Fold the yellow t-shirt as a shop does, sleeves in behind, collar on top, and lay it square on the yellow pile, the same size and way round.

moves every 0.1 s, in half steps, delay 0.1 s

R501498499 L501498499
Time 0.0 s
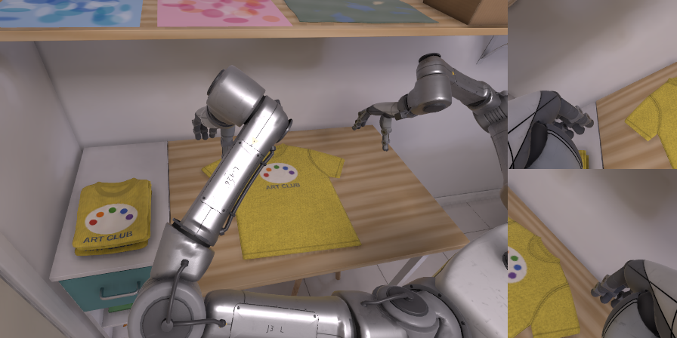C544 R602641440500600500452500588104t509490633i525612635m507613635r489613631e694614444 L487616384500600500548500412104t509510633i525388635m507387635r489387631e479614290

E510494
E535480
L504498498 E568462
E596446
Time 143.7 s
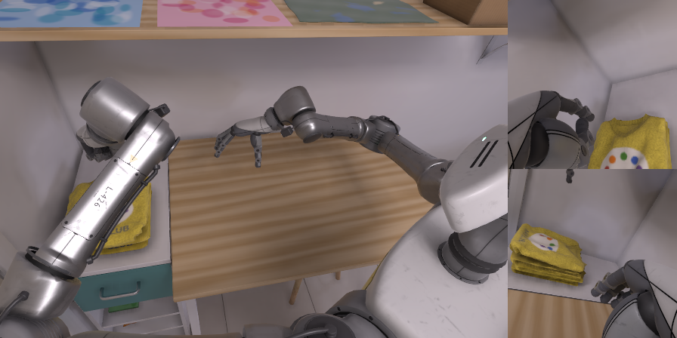C544 R499648413481597484404485522104t509490633i525612635m507613635r489613632e610640442 L434617366498600500576501435000t527415602i531381631m505457571r489459563e438607271

R527484499500506497500 L535474485499518499500
R524486502500506497500 L531478486499516499500
L520486492
L510494496
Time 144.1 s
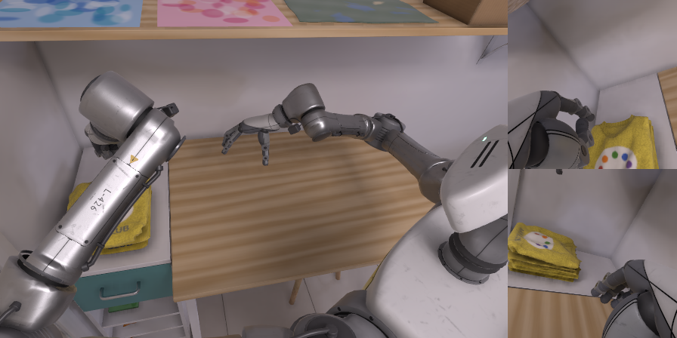C544 R504645413481597484405486527104t509490633i525612635m507613635r489613632e613638443 L440612363499600500568501426000t527415602i531381631m505457571r489459563e438605268

R503498500
L501498499
hold
Lt498507507i499501500m500501503r500500501
Lt494526523i497503502m500498525r500504515
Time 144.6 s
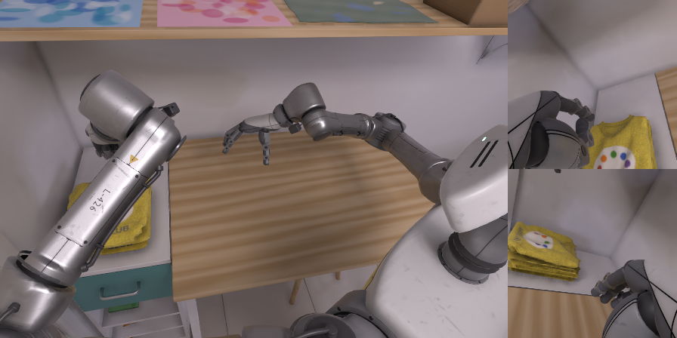C544 R504645413482597484405486527104t509490633i525612635m507613635r489613632e614637443 L441612363500600500567500426000t527415602i531381631m505457571r489459563e438605268

Lt486567534i495505503m500473555r499491548
Lt485580525i495507504m501438559r498451565
Lt489563509i497504502r499432551
Lt494538497m501462511r500438520
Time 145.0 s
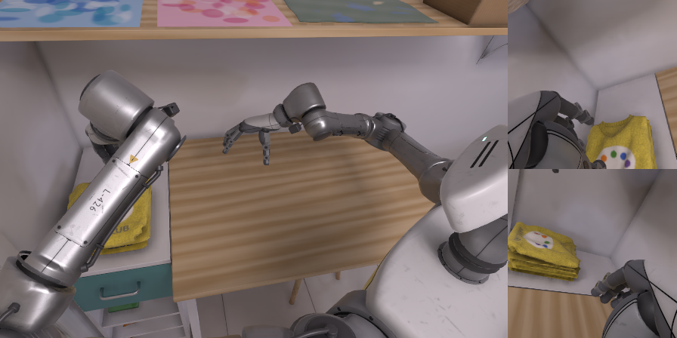C544 R505645413482597484405486527104t509490633i525612635m507613635r489613632e614637443 L441612363500600500568500426046t515472637i526386634m505434625r488451612e438605268

Lt498517496m501481500
Lm500489500r501486498
hold
Lm500497500
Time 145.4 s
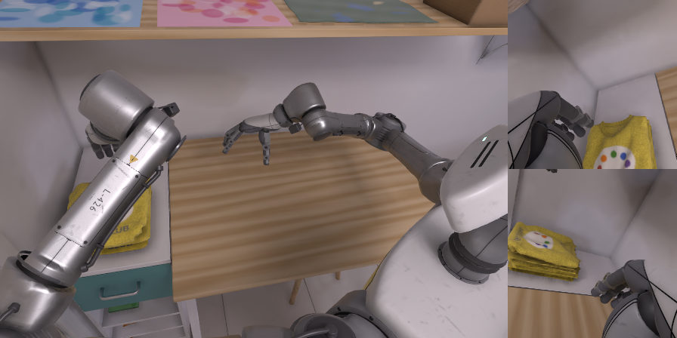C544 R505645413482597484405486527104t509490633i525612635m507613635r489613632e614637443 L441612363500600500568500426104t509509633i525388635m507390635r488389632e438605268

Lt500501500
hold
hold
hold
hold
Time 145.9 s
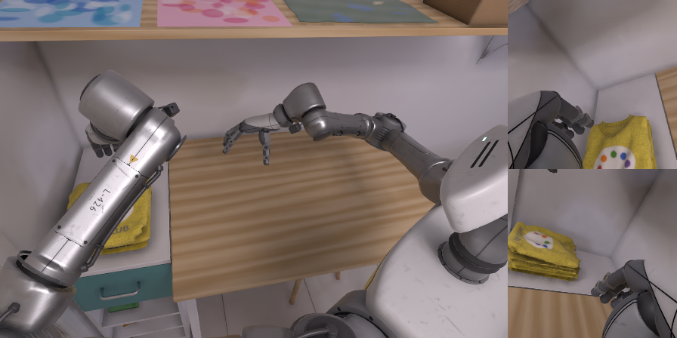C544 R505645413482597484405486527104t509490633i525612635m507613635r489613632e614637443 L441612363500600500568500426104t509510633i525388635m506387635r489386632e438605268

hold
hold
hold
hold
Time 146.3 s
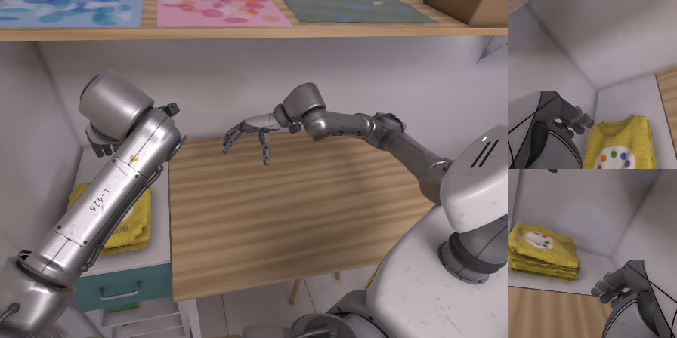C544 R505645413482597484405486527104t509490633i525612635m507613635r489613632e614637443 L441612363500600500568500426104t509510633i525388635m506387635r489386632e438605268

hold
hold
hold
hold
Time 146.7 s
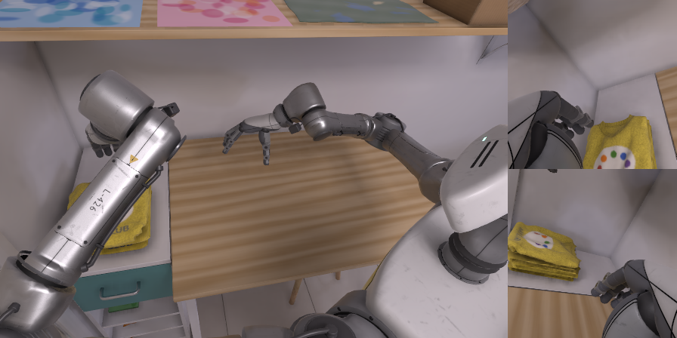C544 R505645413482597484405486527104t509490633i525612635m507613635r489613632e614637443 L441612363500600500568500426104t509510633i525388635m506387635r489386632e438605268

done
